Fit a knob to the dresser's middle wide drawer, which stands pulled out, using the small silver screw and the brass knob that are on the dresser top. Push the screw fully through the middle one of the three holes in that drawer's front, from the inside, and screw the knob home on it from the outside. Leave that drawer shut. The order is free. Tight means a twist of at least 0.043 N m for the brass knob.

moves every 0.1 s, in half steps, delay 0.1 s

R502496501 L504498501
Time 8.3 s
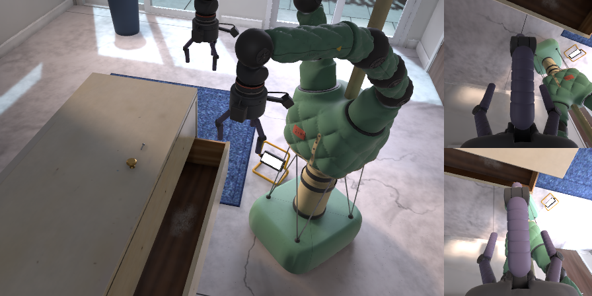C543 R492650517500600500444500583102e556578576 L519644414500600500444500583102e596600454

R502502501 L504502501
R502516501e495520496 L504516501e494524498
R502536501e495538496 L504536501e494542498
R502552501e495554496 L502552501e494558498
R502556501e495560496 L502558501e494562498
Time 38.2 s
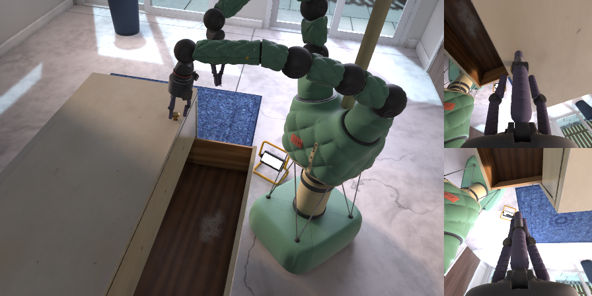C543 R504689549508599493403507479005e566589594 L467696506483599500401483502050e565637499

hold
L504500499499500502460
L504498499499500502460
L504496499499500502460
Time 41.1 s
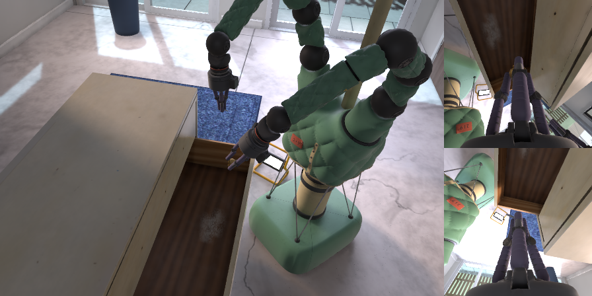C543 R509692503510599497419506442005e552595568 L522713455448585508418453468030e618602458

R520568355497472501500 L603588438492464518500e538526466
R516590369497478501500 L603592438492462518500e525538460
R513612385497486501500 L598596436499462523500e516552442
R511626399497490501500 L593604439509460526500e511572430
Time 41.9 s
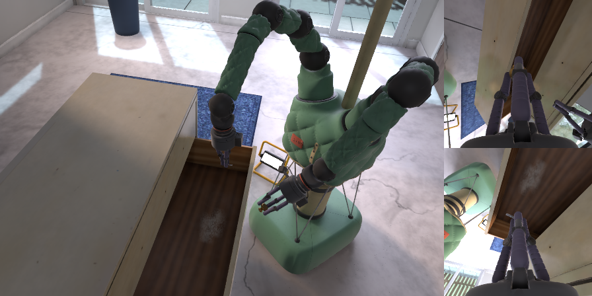C543 R513726465510599498431506428005e542620533 L550748437425566491457442431030e625625435

R508628421497496501500 L525620481565468567500
R508616429498496499500 L517610486561476567500
R506606435498496499500 L509602490555484565500
R505598439 L504600493546490561500
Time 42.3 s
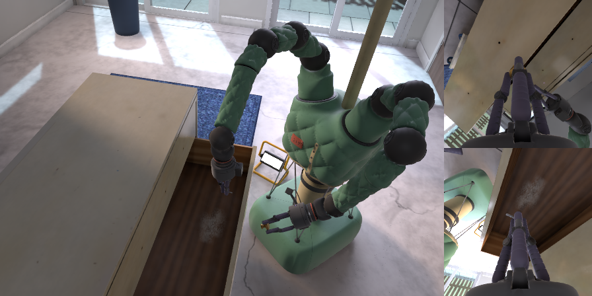C543 R514746453511599499433506426005e540637520 L553767433407537496488460409030e629661420

R504596440497496501500 L502598492539496556500
R505590443 L504596495530502551500
R504584447 L504590495523508547500
R504564459499498502500 L504572499516510536500
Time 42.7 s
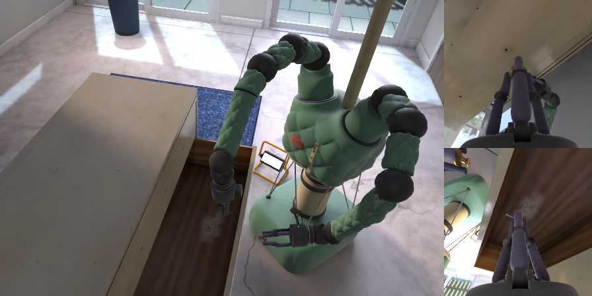C543 R515760444511599498434506425005e541650513 L553781432401511500497476403030e632686419

R503538476 L504544501
L501518503503504509500
hold
R499498502
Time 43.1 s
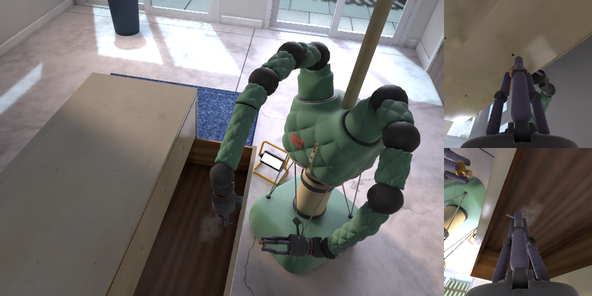C543 R515767440510600499434505425005e542660508 L553789432400498504496481402030e634705422

hold
R499502502
R501524503
R504550501498500499500
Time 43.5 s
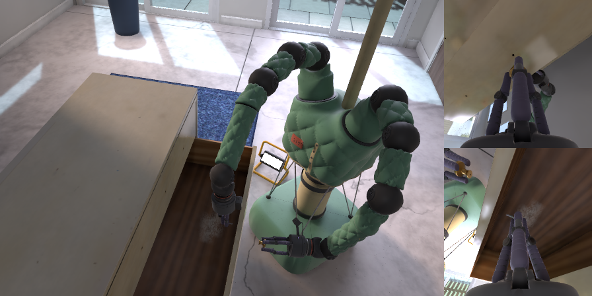C543 R515767439510600499434505425005e542660508 L553789432400498505496481402030e634705422

R506578502
R508592500
R513586500
R515570498
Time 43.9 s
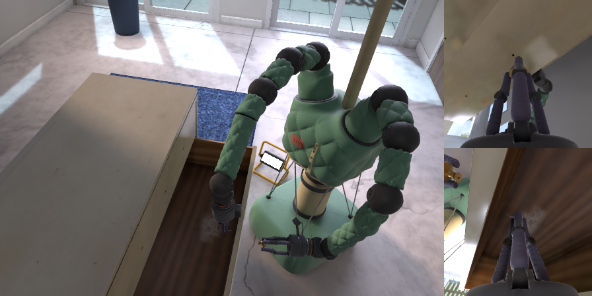C543 R516782439511599498435506425005e543673506 L553789432400498505496481402030e634705422

R513542500
R508520500
hold
hold
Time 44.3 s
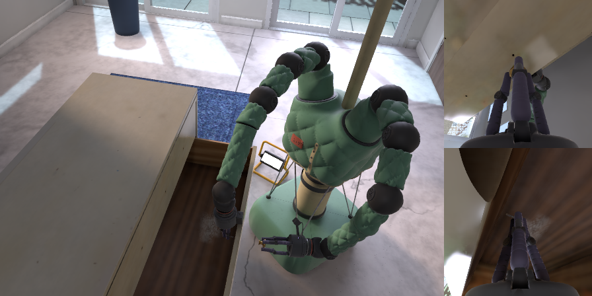C543 R517787439510599498434505425005e544677505 L553789432400498505496481402030e634705422

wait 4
R499496504
hold
hold
R508496502
R514496502
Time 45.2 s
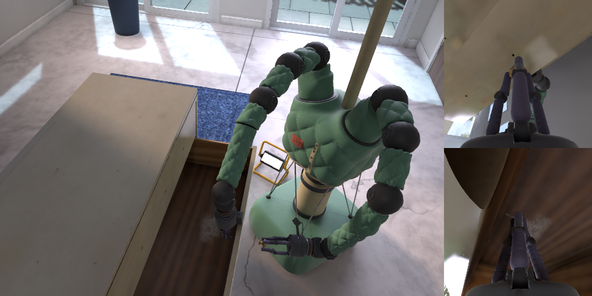C543 R517787439510599498434505425005e544677505 L553789432400498505496481402030e634705422

R518496502
R519496500
R517496499
R517496499
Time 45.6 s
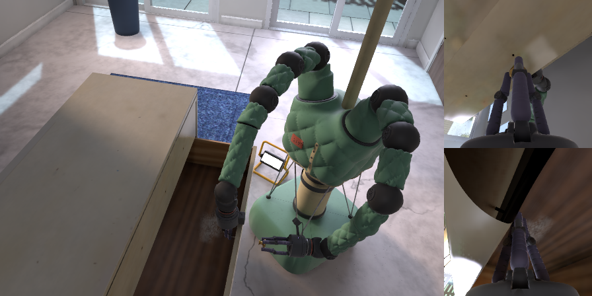C543 R520787439510599498434505425005e545676505 L553789432400498505496481402030e634705422

R515496498
R510496501
hold
hold
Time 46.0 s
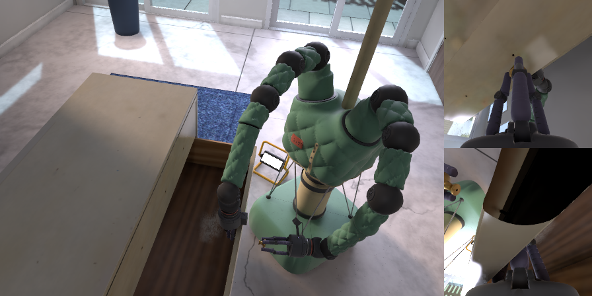C543 R521787438510599498434505425005e545675505 L553789432400498505496481402030e634705422

R503496503501500498511
hold
hold
hold
hold
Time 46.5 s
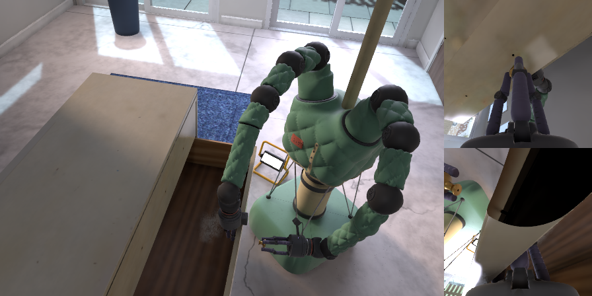C543 R522787438510599498434505425017e545676505 L553789432400498505496481402030e634705422

hold
hold
R491496503
R479496506
R470496507
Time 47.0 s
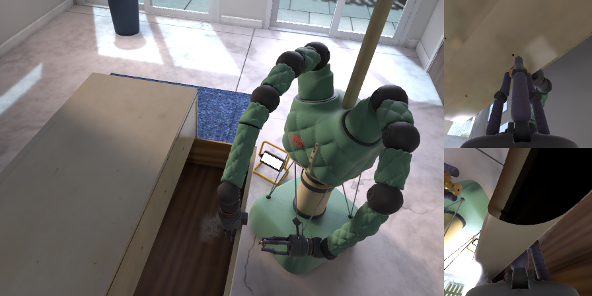C543 R521787438511599498434506425017e545676505 L553789432400498505496481402030e634705422

R470498509498500499483
R479500512497500495500
R491502516497500491500
R500500515499500491500
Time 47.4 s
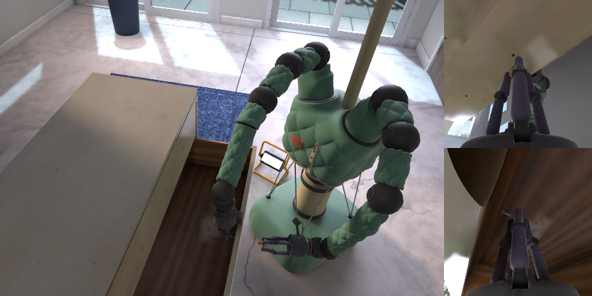C543 R517788439511599498434506425017e544678506 L553789432400498505496481402030e634705422

R505498510
R513496504
R521496498
R530496497
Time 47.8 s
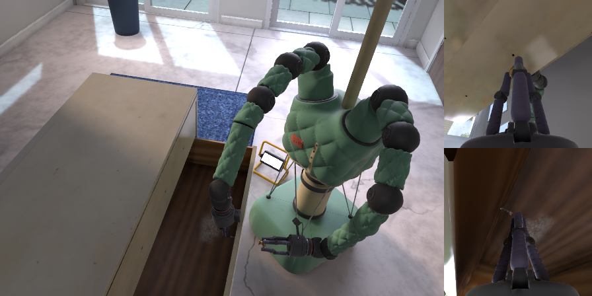C543 R518788441515599497435508425002e543678507 L553789432400498505496481402030e634705422

R531496495
R532496498
R526496498499500497500
R519498500
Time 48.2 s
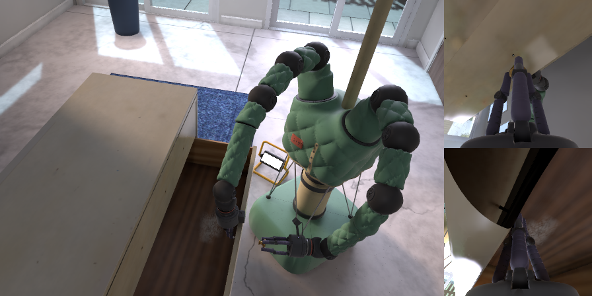C543 R522788440515599497435507425002e544676506 L553789432400498505496481402030e634705422

hold
hold
hold
R501498503 L481496507
R497498503 L459496510
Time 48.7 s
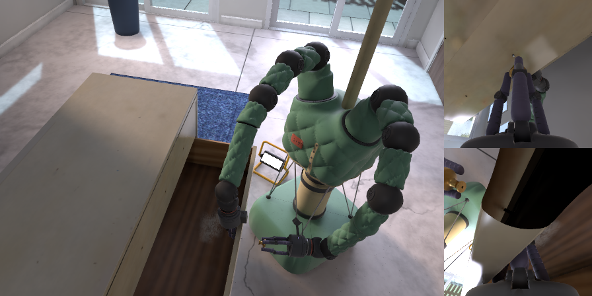C543 R523788440515599497434508425002e544676506 L553789432400498505496481402030e633705422

R494498498 L443496516
R494496492 L441496515
R499496491 L457494512
R502494492
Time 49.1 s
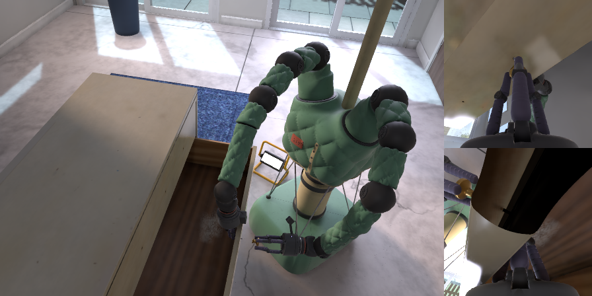C543 R522788439516599497435508425002e544677505 L545789434400498505496481402030e626705424

R507496498
R509496499
R508496500
hold
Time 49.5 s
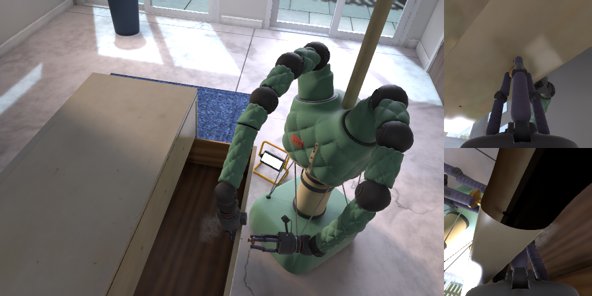C543 R523788438516599497435508425002e545677505 L543789434400498505496481402030e625705424

hold
R506498502
L499498502
R505496504
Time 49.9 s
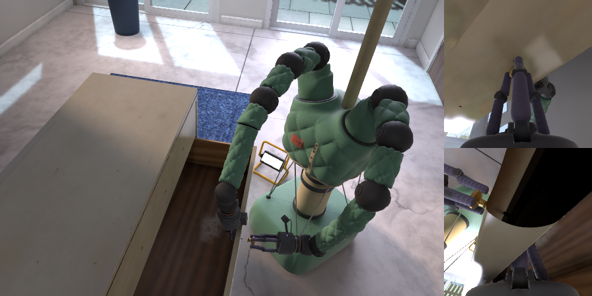C543 R523788438516599497435508425002e545677505 L543789434400498505496481402030e625705424

hold
R505494504 L501496503
hold
hold
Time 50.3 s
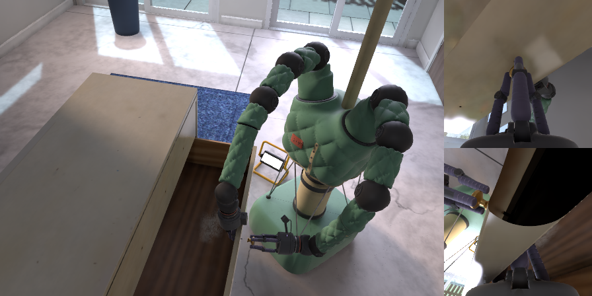C543 R523788438515599496434508425002e545677505 L543789434400498505496481402030e625705425

hold
L491496503
L482496505
L475498507
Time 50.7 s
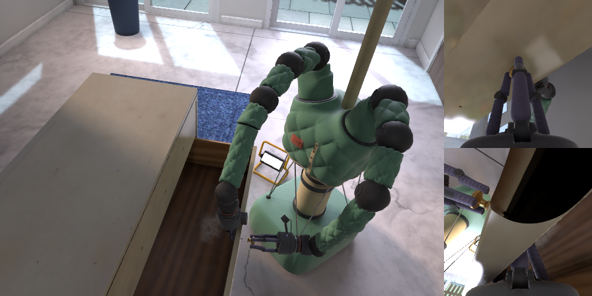C543 R523788438515599496434507425002e545677505 L542789434400498505496481402030e624705425

L475498507
L477498505
L482496505
hold
